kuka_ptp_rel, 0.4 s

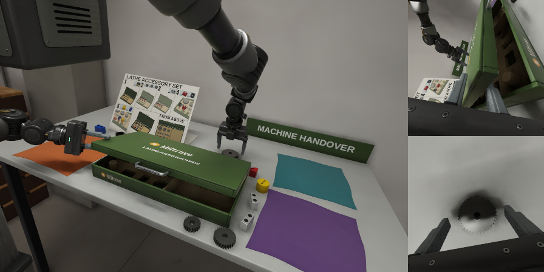R joints 55 30 -73 37 -54 -17 95, 616 -412 36, 17 -3 -98, -16 -99 0, 100. L joints -11 15 -21 94 -47 5 -79, 336 13 110, 35 -92 -17, -25 9 -96, 33. Torso joints 945. Base. Camera -266 -445 491, 89 16 -42, 22 -97 10

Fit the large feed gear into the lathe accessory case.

R: PTP_REL {A1 -0.37, A2 -2.71, A3 -0.68, A4 -6.09, A5 2.18, A6 2.26, A7 -2.89}
L: GRIP(32.8)
